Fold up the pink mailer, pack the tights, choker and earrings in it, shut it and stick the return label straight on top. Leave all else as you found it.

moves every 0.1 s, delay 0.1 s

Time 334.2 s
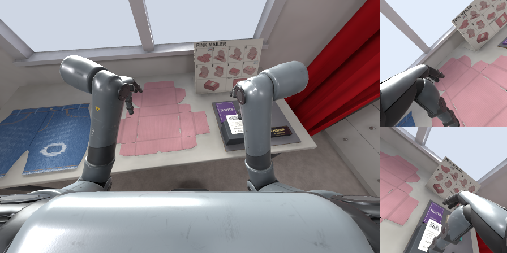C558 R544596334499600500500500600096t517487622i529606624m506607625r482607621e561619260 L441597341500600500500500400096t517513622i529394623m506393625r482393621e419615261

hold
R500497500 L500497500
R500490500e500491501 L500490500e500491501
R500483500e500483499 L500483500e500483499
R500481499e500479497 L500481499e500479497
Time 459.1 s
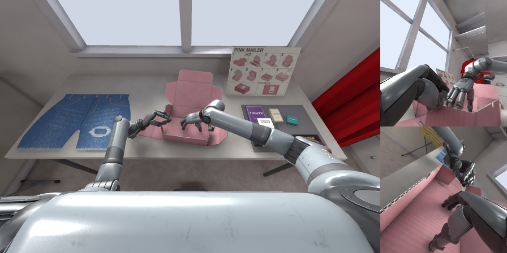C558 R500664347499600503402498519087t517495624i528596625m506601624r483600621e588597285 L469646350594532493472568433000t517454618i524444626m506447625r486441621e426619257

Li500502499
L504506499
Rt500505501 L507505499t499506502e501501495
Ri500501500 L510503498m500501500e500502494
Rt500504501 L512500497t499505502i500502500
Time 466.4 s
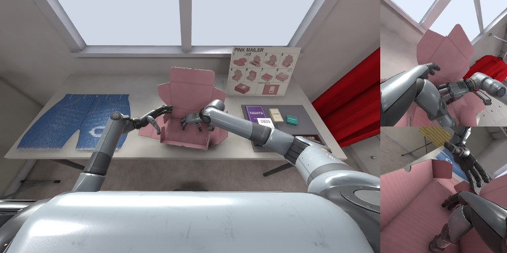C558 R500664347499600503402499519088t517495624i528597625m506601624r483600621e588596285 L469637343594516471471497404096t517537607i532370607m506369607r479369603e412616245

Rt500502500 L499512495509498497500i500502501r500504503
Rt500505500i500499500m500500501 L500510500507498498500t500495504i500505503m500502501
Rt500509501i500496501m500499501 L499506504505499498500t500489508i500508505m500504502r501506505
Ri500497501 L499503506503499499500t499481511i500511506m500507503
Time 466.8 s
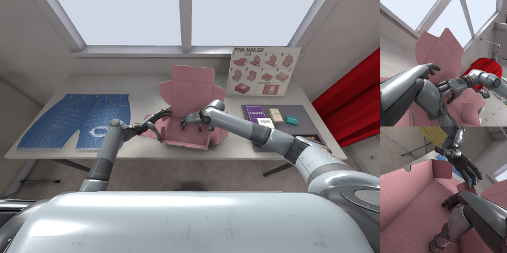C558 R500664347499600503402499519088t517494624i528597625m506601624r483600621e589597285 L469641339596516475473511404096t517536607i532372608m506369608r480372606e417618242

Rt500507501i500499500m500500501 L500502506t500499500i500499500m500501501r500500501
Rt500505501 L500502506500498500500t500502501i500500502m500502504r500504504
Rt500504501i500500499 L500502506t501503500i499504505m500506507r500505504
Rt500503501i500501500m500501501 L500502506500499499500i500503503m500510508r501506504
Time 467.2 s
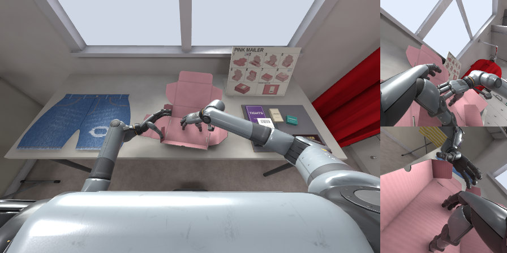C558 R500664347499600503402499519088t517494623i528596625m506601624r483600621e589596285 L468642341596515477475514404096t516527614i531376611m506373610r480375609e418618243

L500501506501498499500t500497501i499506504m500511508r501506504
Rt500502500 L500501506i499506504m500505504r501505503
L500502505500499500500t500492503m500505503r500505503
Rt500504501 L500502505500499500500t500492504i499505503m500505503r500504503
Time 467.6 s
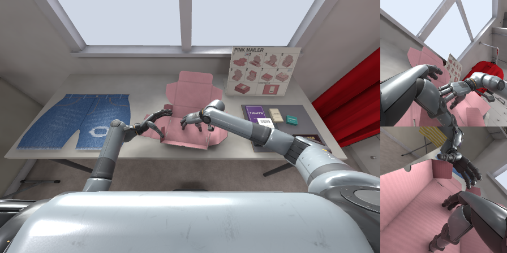C558 R500664347499600503402498519088t517494624i528597625m506601624r483600621e589597285 L468642343597515480478516404096t517525616i530384617m506384620r481383615e419619243

Rt500503501 L499501505501498500500t500491504i499506503m500506503r500504503
L499501505i499505503m500505503r500504503
L500502505t500497502i500504503r501505503
Rt500504501i500499500 Lt500498501
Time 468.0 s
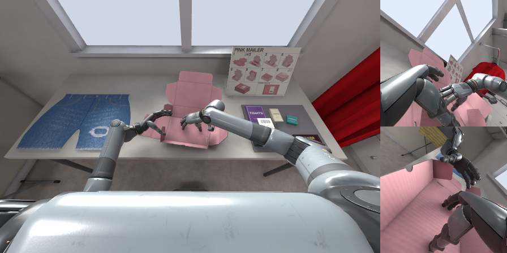C558 R500664347499600503402498519088t517494624i528597625m506601624r483600621e589597285 L468642344597515482479517404096t517516621i529390621m506391623r482388619e419619243

Rt500505501 Lt500495502i500502501m500502500
Lt500498501m500501500
hold
Lm500499500
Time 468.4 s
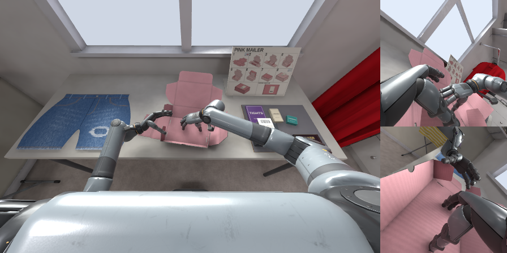C558 R500664347499600503402498519088t517495624i528597625m506601624r483600621e589597285 L468642344597515482479517404096t517513622i529393623m506393624r482392621e419619244

Lt499501500
Rt500504500 Lt499498500i500501500m500501500r500502500
Lt500491503i500505502m500503501
L500502504501499501500t500480505i499511503m500507501r500505500
Rt500503501i500501500 L500502505t500470505i499517504m500510501
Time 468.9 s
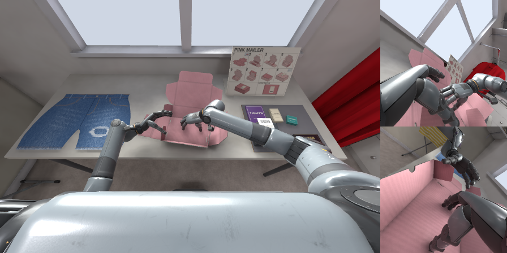C558 R500664347499600503402498519088t517494623i528597625m506601624r483600621e589597285 L468642344597515482480517404096t517509623i529396624m506394625r482394621e419619244

L500502505501499500500t500474502i499515503m500510500r501506500
Rt500502501 L500502504501500500500t500475500i499514502m500510500
L500502504501500500500t500490499i500507500m500506500r500505500
L500502504501499500500t500490497i500508499m500506500
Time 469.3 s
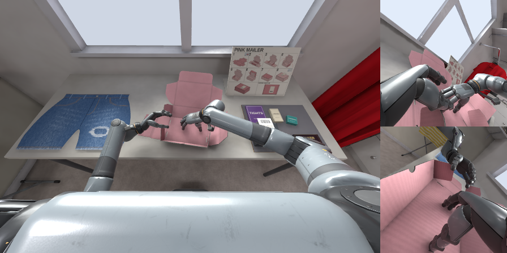C558 R500664347499600503402498519089t517494624i528598625m506601624r483600621e589597285 L468642345597516483480519404049t517476627i527415628m506407625r483401621e420619244

Rt500504501i500499500m500500501 L500503504501499501500t499514497i500501497m500510500r501516501
Rt500505501 L500503504502500501500t499525496i501494497m500503499r501510500
Ri500499500 L500503504t498523497i500497498m500504499r501510500
L500504504501499500500t498521497i501494500m500496500r500498500
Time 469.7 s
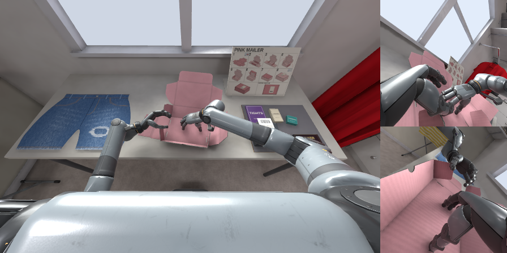C558 R500664347499600503402498519088t517494624i528597625m506601624r483600621e588597285 L468642346597517484481522404057t518489623i527416625m506414625r484413621e420619245

L501503504502499500500t498511498i500498500m500499500r500499500
L501503504502500500500t498506499i500498500
Rt500504500 L500503504502500500500t500505502i500503500m500503500r500503500
L500503504502499500500t500506502
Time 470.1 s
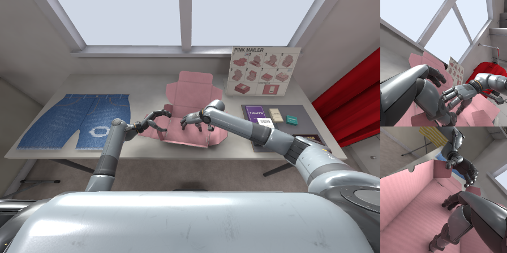C558 R500664347499600503402498519088t517494624i528597625m506601624r483600621e589597285 L468643347597518486481524405073t517503621i527413625m506413625r484413621e421619246

Rt500503501i500501500 L500503504502499500500t500503502i500504500m500505500r500505500
Rt500503501m500501500 L500503505503500500500t500497501i500504500m500504500r500504500
Rt500502501 L501503505503500500500t500493501i500504500m500505500r500505500
L501504504502500500500t500488500i500505500m500504500r500504500
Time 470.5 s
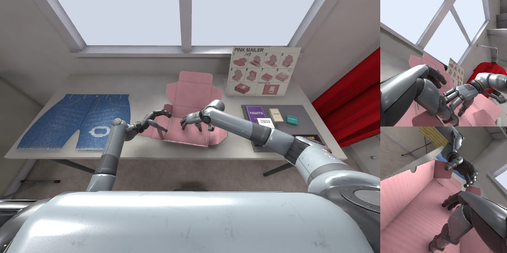C558 R500664347499600503402499519089t517494624i528597625m506601624r483600621e589597285 L468643348597519487482528406071t517505624i527418625m506418625r484418621e422619247

L500504503502500500500t499490500i500505500m500505500r500505500
Rt500503500 L501504503503500500500t499492499i500505500m500505500r500505500
L502505503503500500500t498492499i499506500m500505500r500505500
Rt500504501 L502506503503500500500t498491499m500505500r500505500
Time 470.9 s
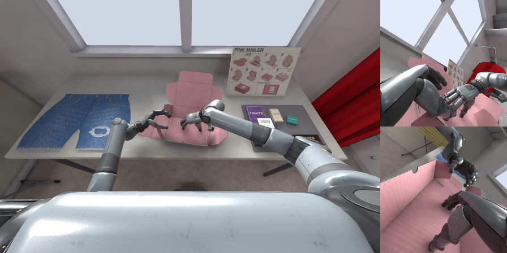C558 R500664347499600503402499519089t517494624i528597625m506601624r483600621e588597285 L468644349597520488482532407051t519492624i526424625m506424625r485424621e422619248

Rt500503501 L502506503504499499500t498489500i499506500m500505500r501506500
L502507502504499499500t498489500m500505500
Rt500502500 L502507502504500499500t498489500i499506500m500505500r501506500
L502507502504500499500t498498499i500504499m500502499
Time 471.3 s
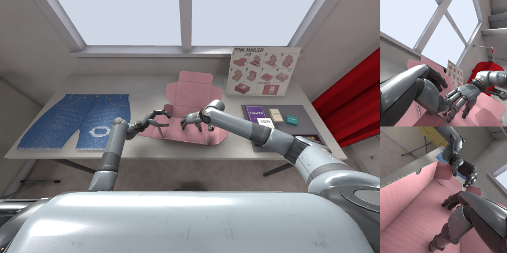C558 R500664347499600503402499519089t517494624i528598625m506601624r483600621e588597285 L468644350597522489481537409030t519477624i526431625m506431625r485430621e423619250

L502507502505499498500t499491498i499510498m500505499r501506500
L502507502505499498500t500481494i499515496m500509498
L502507502504500499500t500482494i499513496m500508498r500505500
Rt500502501 L502506502503500499500t501479491i499514495m500509497
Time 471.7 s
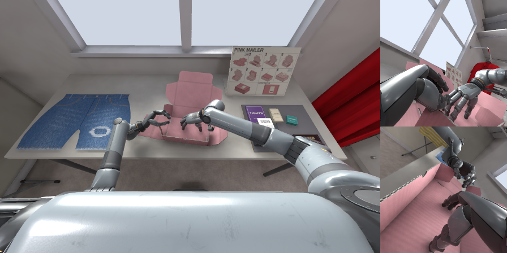C558 R500664347499600503402499519089t517494623i528598625m506601624r483600621e588597285 L468646351597522490481543412002t519460620i524444622m506438623r486437621e424620252

Ri500501500 L502505502502499499500t501485493i499512496m500508498
Lt500492497i499508498m500504500
Rt500501500 Lt499500500i500504499m500500501
Rt500504501i500499500m500500501 Lt498515505i501493502m500494503
Rt500505501i500498500 Lt498517505
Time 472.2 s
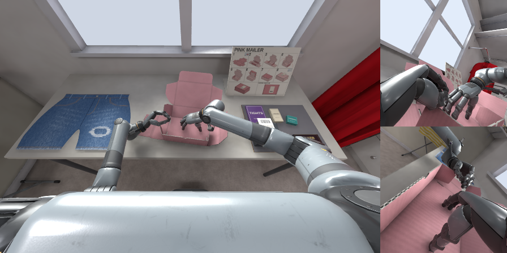C558 R500664347499600503402499519089t517494624i528598625m506601624r483600621e588597285 L468646351597522491482546413000t518455619i524445623m506446622r486439621e425620253

Lt498517505
Ri500499500 Lt498512503
Rt500504501
R505515498t500503500
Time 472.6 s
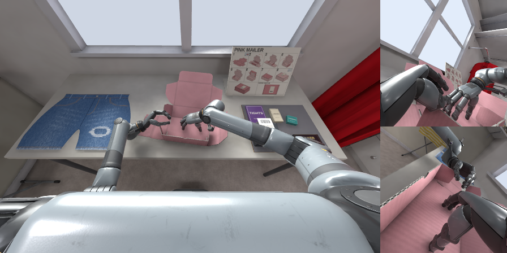C558 R500664347499600503402499519088t517494624i528597625m506601624r483600621e588597285 L468646351597522491481546413014t517470624i525439625m506440624r486439621e425619253

R505504498i500500501m500501501 Lt498503500i500501500
R506489498 Lt498501500
R505466500i500499500 L501503499t498500500
R504447499500501501500t500506501i500495500m500498500r500498500 Lt499499499
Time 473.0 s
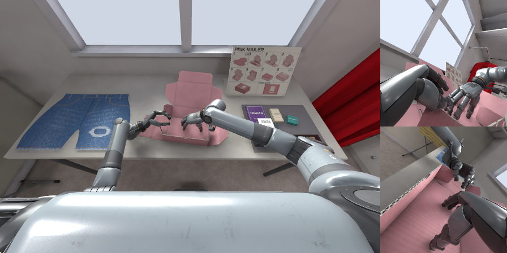C558 R501662345500600501402499519086t517497624i528598626m506602625r483600621e590595283 L468646350597522491481545413016t517472625i525439625m506440624r486439621e425619252

R503450494499507500500t500512501i500493500m500497500 Lt499498499
R501464493499511499500t500498500i500502499m500496500r500498500 Lt499498499
R500484496499508499500t500499500i500501500m500498500 Lt499498499
Rt500492499i500504499m500498500
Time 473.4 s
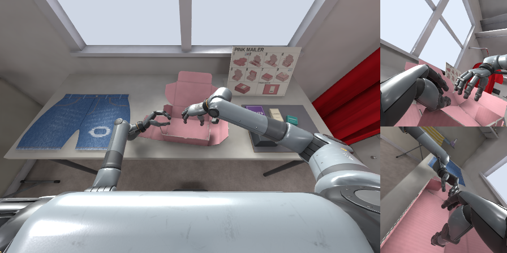C558 R503642344500600501404499528075t517504625i528593626m506599625r483598621e597590283 L468646351597522491482545413013t516469624i525439625m506440624r486439621e425620252

hold
R500500500 L500500500500500500500t499500500
Ri500501500
hold
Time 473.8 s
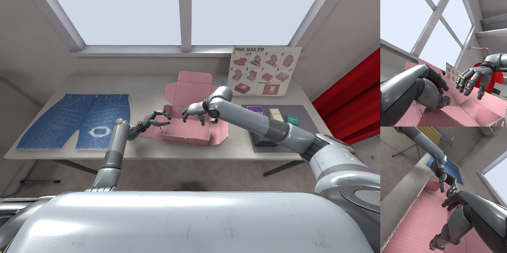C558 R503641344500600501405500530084t517497624i528596625m506597625r483598621e597590282 L468646350597522491482545413011t516467623i525439625m506440624r486439621e425620251

hold
Lt500500501
R500500500500501500500i500499500m500498500r500499500
R497496494500510500500t500501500m500499500r500497500
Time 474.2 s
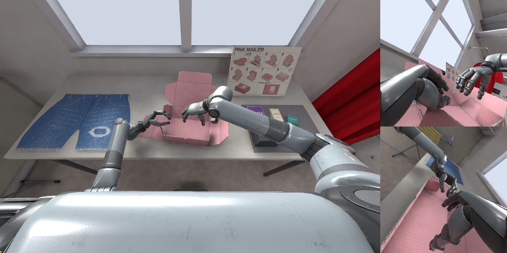C558 R503641344500600501405500530084t517496624i528597625m506597625r483598621e597590282 L468646350597522491482545413011t516467624i525439625m506440624r486439621e425619251

R493491487499522499500t500507501i500496501m500498500r500495500
R493492484498527498500t500502500i500497500m500496500r500497500 Lt500501499
R495496484498527498500t500503500i500496500m500495500r500496500
R496498485498527499500t500501499m500495500r500496500
